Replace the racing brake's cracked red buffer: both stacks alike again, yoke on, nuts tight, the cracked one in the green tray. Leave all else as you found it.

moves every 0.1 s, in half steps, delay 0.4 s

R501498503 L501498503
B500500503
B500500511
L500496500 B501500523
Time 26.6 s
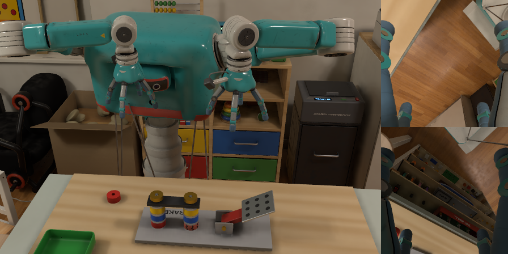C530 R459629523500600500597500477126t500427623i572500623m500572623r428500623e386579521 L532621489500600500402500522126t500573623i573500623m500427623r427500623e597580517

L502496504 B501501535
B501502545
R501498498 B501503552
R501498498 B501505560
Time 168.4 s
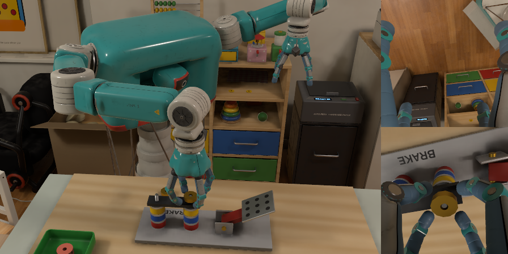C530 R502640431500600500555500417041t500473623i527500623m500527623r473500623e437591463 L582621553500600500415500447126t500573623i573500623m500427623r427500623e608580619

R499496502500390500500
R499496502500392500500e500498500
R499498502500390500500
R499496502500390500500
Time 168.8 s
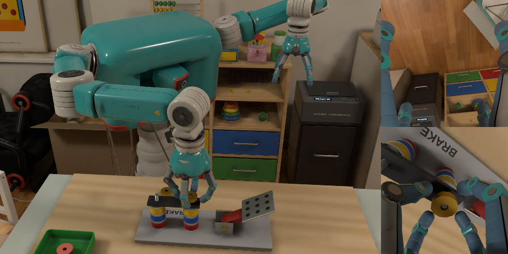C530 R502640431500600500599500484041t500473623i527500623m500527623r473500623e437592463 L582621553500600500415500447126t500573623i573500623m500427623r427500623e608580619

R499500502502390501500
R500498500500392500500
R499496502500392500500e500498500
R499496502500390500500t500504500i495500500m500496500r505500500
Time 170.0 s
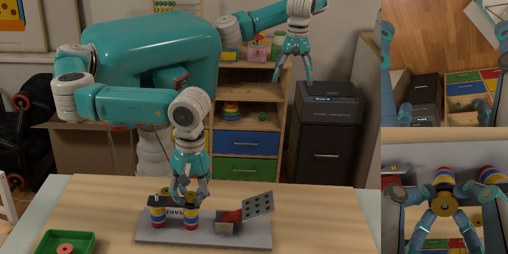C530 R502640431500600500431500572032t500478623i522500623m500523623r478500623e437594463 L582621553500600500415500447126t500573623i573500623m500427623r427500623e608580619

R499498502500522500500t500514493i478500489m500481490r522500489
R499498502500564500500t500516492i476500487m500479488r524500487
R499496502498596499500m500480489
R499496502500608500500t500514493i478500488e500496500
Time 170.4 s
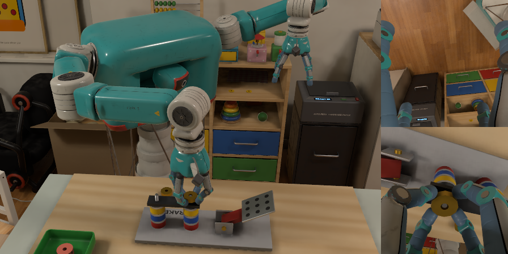C530 R502639431500600500418500557027t500480623i521500624m500520623r480500623e437594463 L582621553500600500415500447126t500573623i573500623m500427623r427500623e608580619

R499496502500610500500
R499496502499610502500
R499496502500610500500e499492502
R499496502500610500500 Le501502498
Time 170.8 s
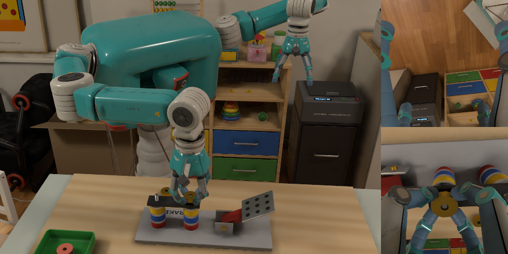C530 R502640431500600500448500585024t500482622i519500623m500519622r482500623e437594463 L582621553500600500415500447126t500573623i573500623m500427623r427500623e608580619

R499496502500610500500
R499496502500610500500
R499496502500610500500
R499496502500610500500e499492502
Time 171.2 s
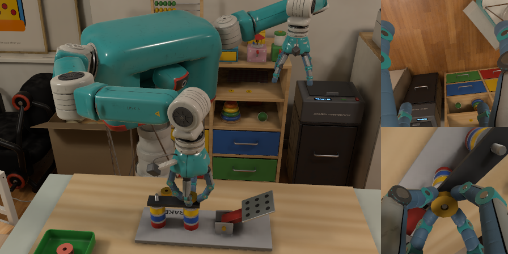C530 R502640431500600500529500596024t500482622i519500623m500519622r482500623e437593463 L582621553500600500415500447126t500573623i573500623m500427623r427500623e608579619

R499496502500610500500
R499496502500610500500
R499496502500610500500
R499496502500608500500
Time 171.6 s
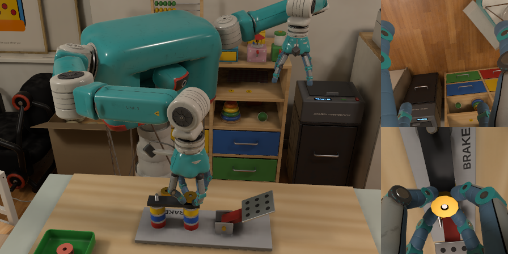C530 R502640431500600500590500543024t500482622i519500623m500519622r482500623e437593463 L582621553500600500415500447126t500573623i573500623m500427623r427500623e608580619

R499496502500610500500e500494500
R499496502500610500500
R499496502500610500500
R499496502500610500500
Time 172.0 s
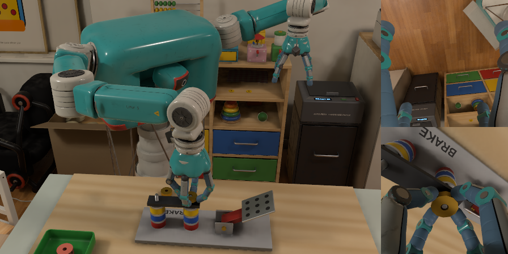C530 R502640431500600500593500462024t500482622i519500623m500519622r482500623e437592463 L582621553500600500415500447126t500573623i573500623m500427623r427500623e608580619

R499496502499610502500e499490502
R499496502499608502500
R499496502498610499500
R499496502498610499500
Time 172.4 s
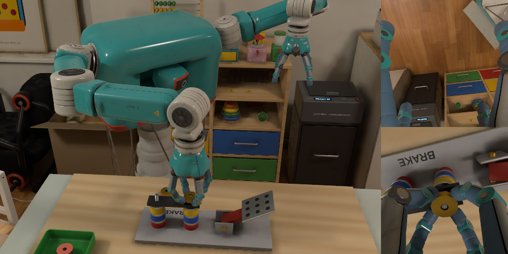C530 R502640431500600500535500406024t500482622i519500623m500519622r482500623e437591463 L582621553500600500415500447126t500573623i573500623m500427623r427500623e608580619

R499496502500610500500e502492501 Le500500500
R499496502500610500500
R499496502500610500500t500508496i487500494m500489495r513500494
R499496502500610500500t500501500i499500500m500499500r501500500
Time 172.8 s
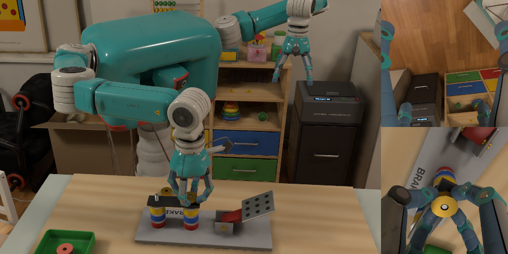C530 R502640431500600500454500411024t500482622i519500623m500519622r482500623e437590463 L582621553500600500415500447126t500573623i573500623m500427623r427500623e608580619

R499496502500588500500t500499500i501500500m500501500r499500500
R499496502500546500500t500498500i502500500m500502500r498500500
Rt500497499i503500499m500503499r497500499
Rt500494500i506500500m500506500r494500500
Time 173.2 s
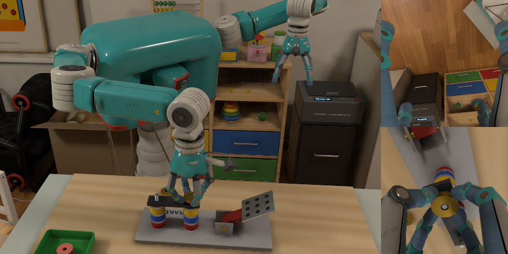C530 R502640431500600500403500475024t500481622i519500623m500519622r482500623e437589464 L582621553500600500415500447126t500573623i573500623m500427623r427500623e608580619

Rt500494500i506500500r494500500
Rt500496501i504500500
R499498502499496502500
R499498502500462500500e504496500
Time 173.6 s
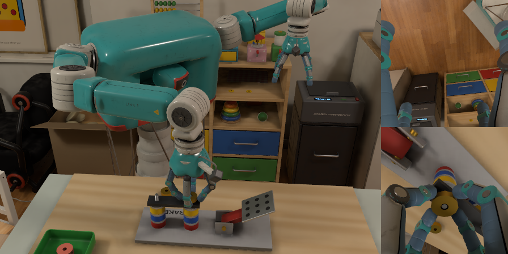C530 R502640431500600501401500516030t500478623i522500623m500522622r479500623e437589464 L582621553500600500415500447126t500573623i573500623m500427623r427500623e608580619

R500496500500420500500
R499496502498396499500
R499498502500390500500
R497496501500390500500
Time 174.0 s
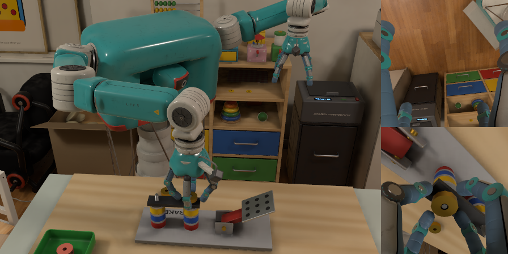C530 R502640431500600500401500514040t500473623i527500623m500526623r473500623e437589464 L582621553500600500415500447126t500573623i573500623m500427623r427500623e608580619

R499496502500392500500e498502499
R499498502500392500500
R499496502500390500500
R499498502502390501500e500500500
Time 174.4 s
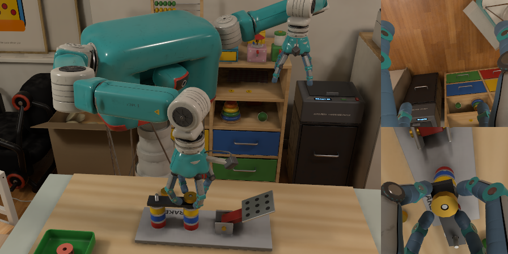C530 R502640431500600500416500446041t500473623i527500623m500527623r473500623e437590464 L582621553500600500415500447126t500573623i573500623m500427623r427500623e608580619

R499496502500390500500
R500496500500390500500
R499498502500390500500
R499498502500390500500
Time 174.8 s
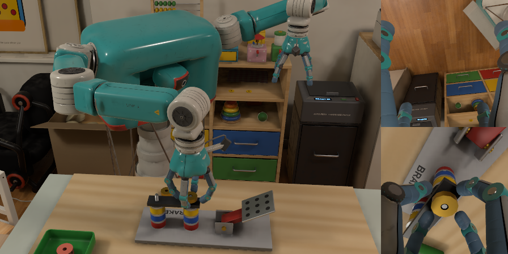C530 R502640431500600500483500402041t500473623i527500623m500527623r473500623e437591463 L582621553500600500415500447126t500573623i573500623m500427623r427500623e608580619

R499496502500390500500e500498500
R499496502502390501500
R499496502500392500500
R499500502500390500500
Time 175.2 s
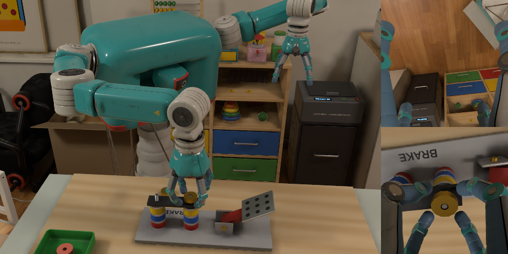C530 R502640431500600500562500421041t500473623i527500623m500527623r473500623e437592463 L582621553500600500415500447126t500573623i573500623m500427623r427500623e608580619

R500496500500390500500
R499496502500390500500e503496499
R499496502500390500500
R499496502500392500500
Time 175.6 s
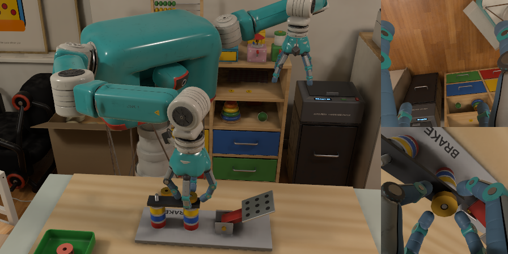C530 R502640431500600500600500492041t500473623i527500623m500527623r473500623e437592463 L582621553500600500415500447126t500573623i573500623m500427623r427500623e608580619

R499498502500392500500
R499498502500390500500
R499496502500390500500t500503500i498500500m500499501r503500500
R499496502500390500500t500506500i496500500m500496501r505500500e500498500
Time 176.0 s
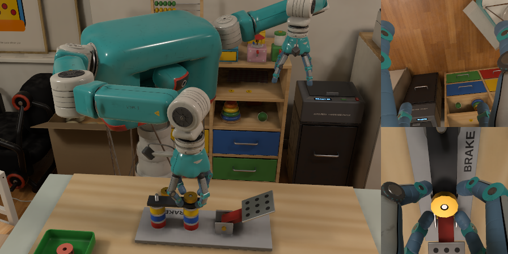C530 R502640431500600500572500569041t500473623i527500623m500527623r473500623e437592463 L582621553500600500415500447126t500573623i573500623m500427623r427500623e608580619

R499496502500390500500i496500500r505500500
R500496500500390500500t500506500i496500500m500495500r505500500
R499498502500394500500t500506500i496500500m500494500r505500500
R499496502500428500500t500506500i496500500m500494500r505500500
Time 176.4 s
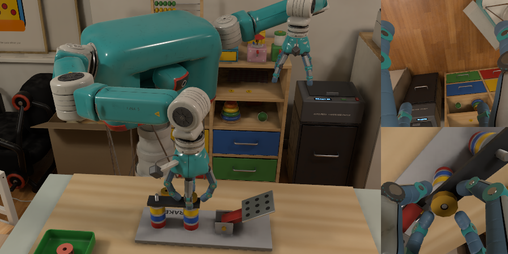C530 R502640431500600500498500600040t500473623i527500623m500527623r473500623e437594463 L582621553500600500415500447126t500573623i573500623m500427623r427500623e608580619

R497496501500472500500t500501500i496500500m500494500r505500500
Rt500500499i495500500m500499499r501500500
Ri495500500
R499498502500500500500t500508497i494500497m500491496r509500496
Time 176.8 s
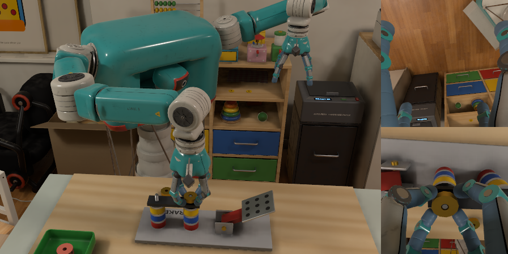C530 R502640431500600500425500566028t500481624i522500623m500522624r479500623e437594463 L582621553500600500415500447126t500573623i573500623m500427623r427500623e608580619

Rt500513494i488500493m500483492r517500492
R499498502500518500500t500514494i485500492m500481492r519500491e500496500
R499496502500560500500
R499496502500594500500
R499496502498606499500e497494501
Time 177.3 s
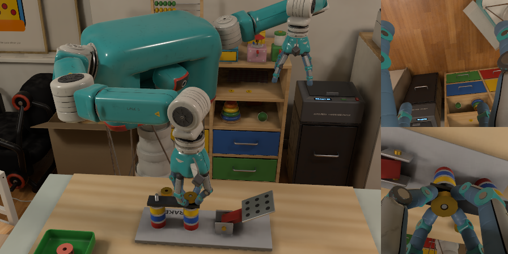C530 R502640431500600500417500556025t500481623i518500624m500519623r481500624e437594463 L582621553500600500415500447126t500573623i573500623m500427623r427500623e608580619

R499496502498610499500m500482491
R499498502500610500500
R499496502500610500500
R499496502500610500500e500492500
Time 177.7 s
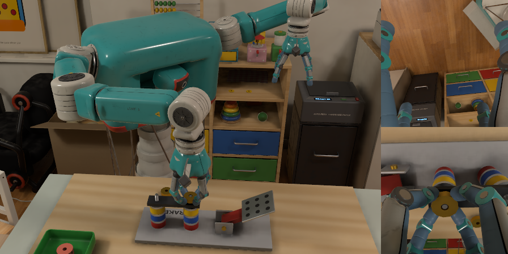C530 R502640431500600500446500584022t500483623i518500622m500518623r482500623e437594463 L582621553500600500415500447126t500573623i573500623m500427623r427500623e608581619

R499496502500610500500
R499496502500610500500
R499496502500610500500
R499496502500610500500
